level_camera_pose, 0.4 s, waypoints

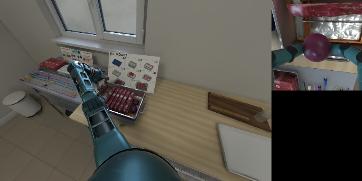R -263 524 535, 3 98 18, -77 14 -62, 93, tips 0 -35 152, 30 17 152, -82 47 145. Base. Head 0 47. Camera 639, 0 73 68, 100 0 0
R434631384503598518423514438093t500500500i500500500m500500500 B500500500 E500500

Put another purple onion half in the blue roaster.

R435638382503598518423514437077t500509498i489493497
